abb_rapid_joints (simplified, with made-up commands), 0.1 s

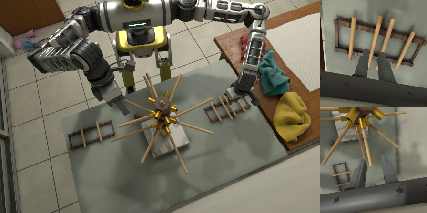R joints 109 22 -69 74 -87 100 -55, 520 -68 402, 30 24 -92, 87 32 36, 30. L joints 84 76 -95 101 86 -80 -141, 404 407 70, 0 0 -100, 25 -97 0, 19. Torso joints 339. Base. Camera 810 37 1005, -42 2 -91, 12 99 -4
T_ROB_R: MoveAbsJ [108.8,21.9,-68.5,74.2,-86.5,100.2,-55.4], v10, fine, tool0;
T_ROB_R: g_MoveTo 29.6;
T_ROB_L: MoveAbsJ [83.6,76.5,-94.6,100.8,86.4,-79.8,-140.8], v10, fine, tool0;
T_ROB_L: g_MoveTo 18.6;
Set_torso [339.0];
Set_base [0.0,0.0,0.0];

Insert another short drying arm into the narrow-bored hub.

T_ROB_R: MoveAbsJ [108.8,21.8,-68.6,74.2,-86.6,100.1,-55.4], v10, fine, tool0;
T_ROB_L: MoveAbsJ [83.0,76.3,-94.8,100.6,86.0,-78.9,-140.7], v30, fine, tool0;
